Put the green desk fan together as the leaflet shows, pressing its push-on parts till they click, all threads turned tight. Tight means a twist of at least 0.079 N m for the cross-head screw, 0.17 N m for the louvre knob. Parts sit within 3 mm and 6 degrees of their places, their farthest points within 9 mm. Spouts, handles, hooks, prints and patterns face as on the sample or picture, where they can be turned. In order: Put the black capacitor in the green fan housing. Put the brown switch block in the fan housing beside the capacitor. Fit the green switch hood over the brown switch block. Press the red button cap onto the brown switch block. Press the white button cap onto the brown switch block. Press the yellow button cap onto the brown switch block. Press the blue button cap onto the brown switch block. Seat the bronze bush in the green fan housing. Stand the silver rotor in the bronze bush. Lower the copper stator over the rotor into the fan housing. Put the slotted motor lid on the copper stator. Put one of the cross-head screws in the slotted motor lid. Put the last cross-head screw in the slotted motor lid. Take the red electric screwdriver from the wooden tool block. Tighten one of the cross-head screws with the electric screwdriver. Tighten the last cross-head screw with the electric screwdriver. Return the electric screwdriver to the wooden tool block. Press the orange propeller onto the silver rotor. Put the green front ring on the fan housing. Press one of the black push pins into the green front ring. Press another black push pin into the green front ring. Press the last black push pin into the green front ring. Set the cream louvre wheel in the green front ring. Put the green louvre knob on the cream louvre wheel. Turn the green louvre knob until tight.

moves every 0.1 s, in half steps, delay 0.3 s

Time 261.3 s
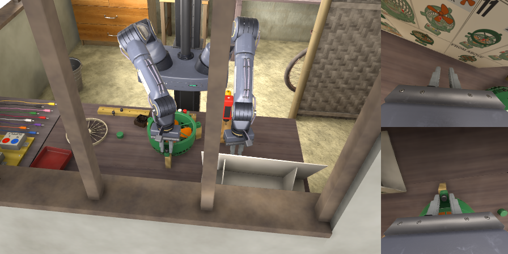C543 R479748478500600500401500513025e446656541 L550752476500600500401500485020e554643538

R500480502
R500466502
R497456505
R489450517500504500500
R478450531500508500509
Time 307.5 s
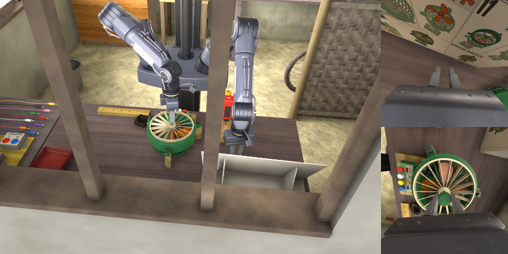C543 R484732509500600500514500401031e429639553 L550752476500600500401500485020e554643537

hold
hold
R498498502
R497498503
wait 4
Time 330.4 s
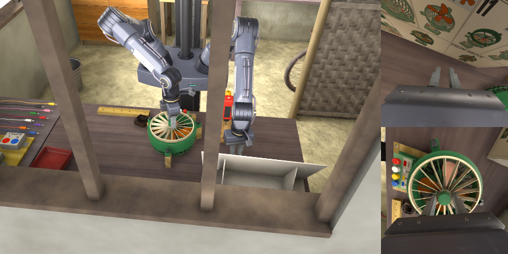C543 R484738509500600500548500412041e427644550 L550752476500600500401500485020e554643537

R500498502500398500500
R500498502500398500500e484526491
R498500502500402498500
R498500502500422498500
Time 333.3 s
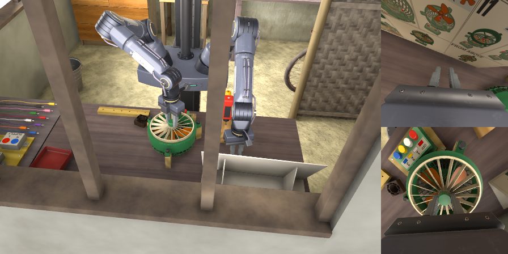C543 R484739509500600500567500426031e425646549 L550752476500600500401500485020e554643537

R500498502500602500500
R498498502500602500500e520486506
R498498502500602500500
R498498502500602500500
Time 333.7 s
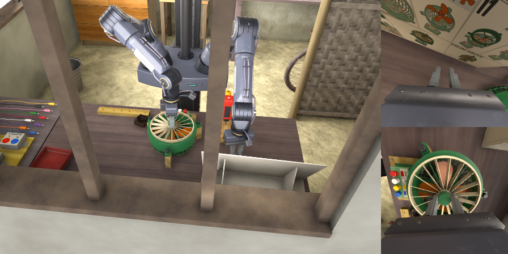C543 R484739509500600500497500400031e430641551 L550752476500600500401500485020e554643537

R500498502500602500500
R500498502500602500500
R498498502500602500500
R498498502500602500500
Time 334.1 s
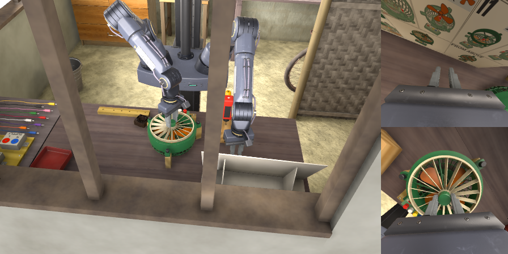C543 R484739509500600500428500430031e435637553 L550752476500600500401500485020e554643537

R498498502500600500500e524490507
R500498502500602500500
R498498502500602500500
R498498502500602500500
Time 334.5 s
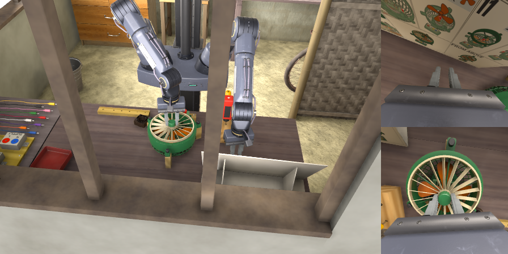C543 R484739509500600500400500499031e441633556 L550752476500600500401500485020e554643537

R498498502500596500500
R498498502500578500500
R500498502500552500500
R500498502500542500500
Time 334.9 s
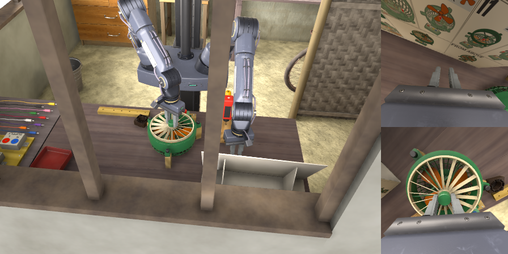C543 R484739509501600500427500569031e448630558 L550752476500600500401500485020e554643537

R498498502500540500500
R498498502500544500500e510500500
R498498502500548500500
R498498502500540500500
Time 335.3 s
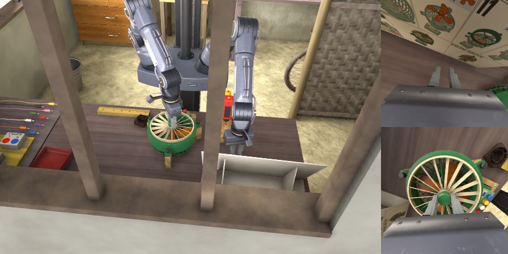C543 R484739509500600500466500594031e452629560 L550752476500600500401500485020e554643537

R498498502500526500500
R498498502500514500500
hold
hold
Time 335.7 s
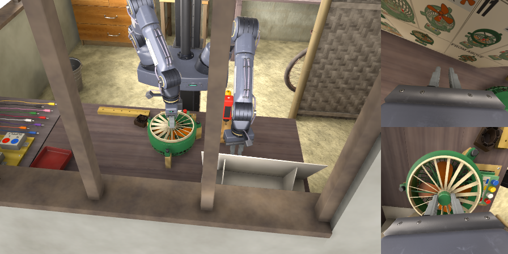C543 R484739509500600500497500600031e455628561 L550752476500600500401500485020e554643537

R498498502500512500500
R498498502500524500500
R500498502500526500500
R498498502500520500500
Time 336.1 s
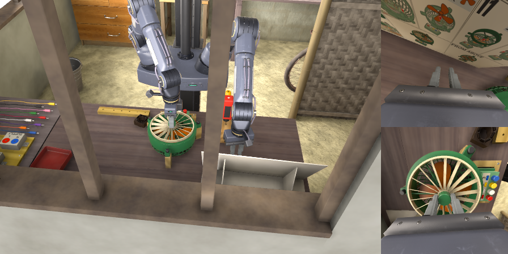C543 R484739509500600500503500600031e456628561 L550752476500600500401500485020e554643537

R498498502500514500500
hold
hold
R500498502500502500510
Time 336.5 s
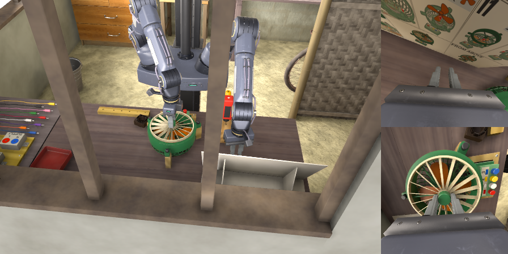C543 R484739509500600500517500598031e457628562 L550752476500600500401500485020e554643537

hold
hold
hold
hold
hold
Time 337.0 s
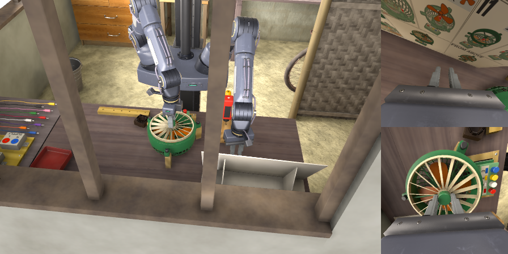C543 R484739509500600500519500598031e458628562 L550752476500600500401500485020e554643537

R497498503
R497488503
R498476502 L498498502500500500530
R500462502
R498448500
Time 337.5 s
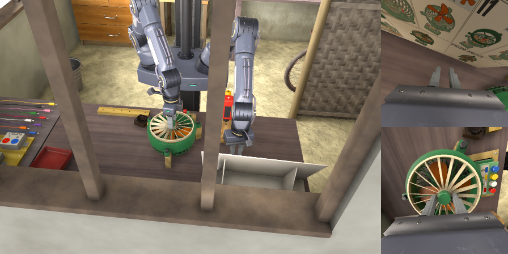C543 R484739509500600500520500598041e458628562 L550752476500600500401500485020e554643537

R498434502
R498422502500500500540
R500412502500500500540
R498410502500500500540
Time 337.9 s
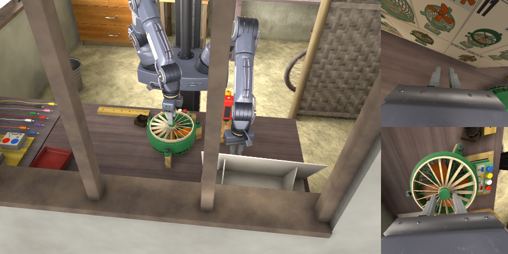C543 R484732509500600500520500598041e456625565 L550752476500600500401500485023e554643537

R498416502500500500540
R498430502500500500535
R498450502e490494508
R500468502e493498504
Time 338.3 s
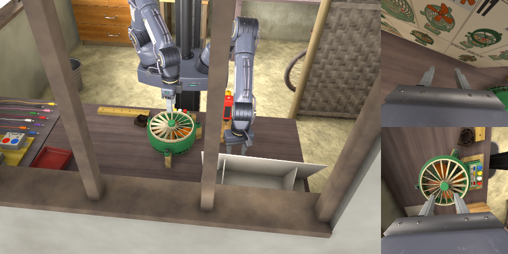C543 R484713509500600500520500598055e453619572 L550752476500600500401500485050e554643537

R498486502e498500498
hold
hold
hold
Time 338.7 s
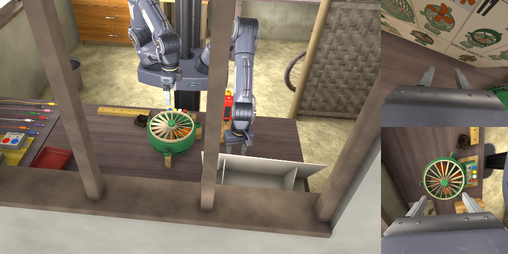C543 R484702509500600500520500598090e451616576 L550752476500600500401500485050e554643537

hold
hold
hold
hold
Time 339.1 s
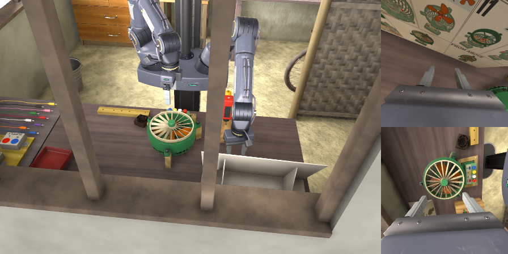C543 R484702509500600500520500598090e451616576 L550752476500600500401500485050e554643537

hold
hold
hold
hold
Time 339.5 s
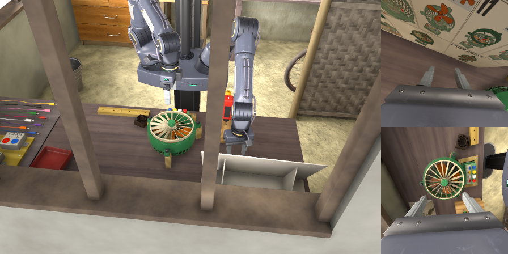C543 R484702509500600500520500598090e451616576 L550752476500600500401500485050e554643537

done
